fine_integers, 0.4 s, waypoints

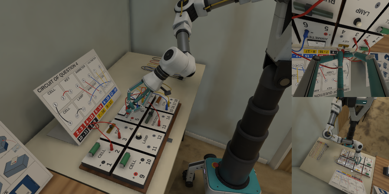R 600 92 146, 64 15 -75, 33 83 44, 14, tips 0 -3 200, 13 11 197, 18 -10 178. Base. Camera 444 753 711, 9 -79 -60, -99 -12 0
59998,9208,14566,6254,23948,4354,1443,0,-313,19991,1318,1081,19672,1790,-1036,17829,0,0,0

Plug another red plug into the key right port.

60758,10513,9412,6258,23503,4717,49,0,378,19741,130,100,19207,1787,-1043,17836,-4,-16,1
